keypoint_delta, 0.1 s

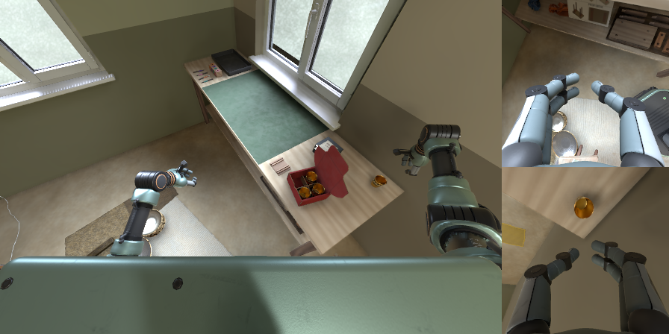R 679 618 387, 36 93 7, 26 -17 95, 18, tips 0 -18 145, 12 17 146, -12 17 146. L -281 678 376, 19 83 53, 77 21 -61, 17, tips 0 18 146, 12 -17 147, -12 -17 147. Base. Head 0 57. Camera 847, 0 85 53, 100 1 0

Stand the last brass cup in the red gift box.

R499517500502500503500501495t500500500i500500500m500500500 L500517500503501498497499503t500500500i500500500m500500500 B500500500
